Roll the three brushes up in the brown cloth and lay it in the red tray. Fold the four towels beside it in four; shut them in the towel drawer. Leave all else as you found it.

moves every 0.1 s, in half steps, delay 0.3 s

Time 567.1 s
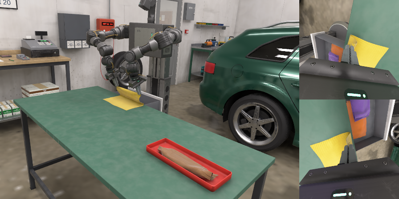C519 R438628701531592522567462564002e387538733 L485628653524592530433538436002e518530637

R465536471 L465534469
R465538471500500500500 L465538471
R465540473 L467542472500500500500
R469540472 L469542472
R474540475500500500500 L474540475
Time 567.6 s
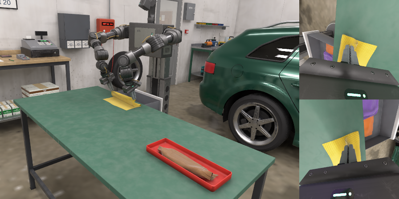C519 R430635694531592523567462564002e391541730 L477634646524592531433539436002e508535642

R477538478 L477538478e449546546
R484530485 L482528483e459538539
R490520492 L490518490e473528526
R495508495 L495508495e486514513
Le495508505
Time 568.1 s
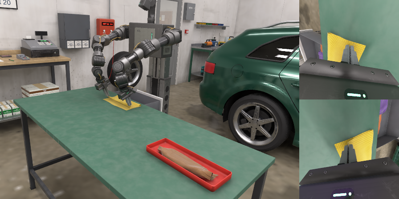C519 R422645688532592523567461563002e401548725 L469645639525592531433539437002e492548655

hold
hold
R500500500498500502524 L500500500498500500524
R498500498497500505500 L500500498497500503500
R498500498493500508500 L500502498493500508500
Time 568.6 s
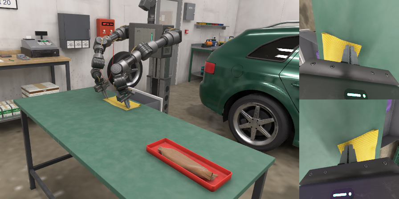C519 R421647687532592523567461564002e403549724 L468647638524592531433539437002e491550657

R498502498490500510500 L500502498490500512500
R497502497486500513500 L497502497486500513500
R495502495485500514500 L493502495485500516500
R492502493486500513500 L490502494487500515500
R488502490488500513500 L488500490488500513500
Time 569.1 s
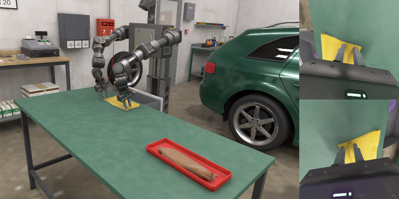C519 R421647687527594519568467565026e399548726 L468647638521594527432533435026e496547652

R486502485492500510500e500490498 L484500485491500508500
R482500481495500505500 L482502481495500505500
R480502482 L479502480
R477500480 L477500480
R480498482498500502500 L478496482498500502500
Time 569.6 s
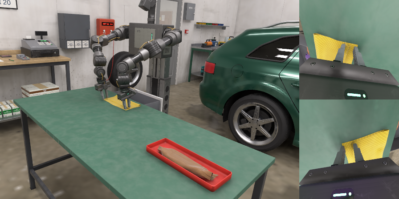C519 R419648684517598509571481568026e395546729 L466648636510598517429519432026e505544645

R482492483497500503500 L482492483497500503500
R487484488495500505500 L489484488495500505500
R492474491495500505503 L492474491495500505503
R500468500 L502468500
R508466507497500503500 L508466509497500503500
